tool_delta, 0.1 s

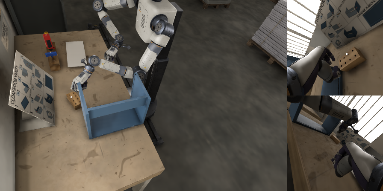R -118 973 1099, -18 88 -43, -34 -47 -82, 0, tips 21 44 80, 17 46 124, 6 44 74, -10 40 66, -22 39 60. L -268 931 752, 6 93 -37, 71 22 67, 9, tips 18 -30 106, 18 -64 107, 7 -43 74, -10 -40 66, -21 -39 60. Base. Camera 1888, 13 76 63, 99 -16 0

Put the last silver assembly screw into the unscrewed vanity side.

Rt500500500i499502501m500500501r500500500l500500500 L518479515496518509501t500500500i500500500m500500500r500500500l499500500
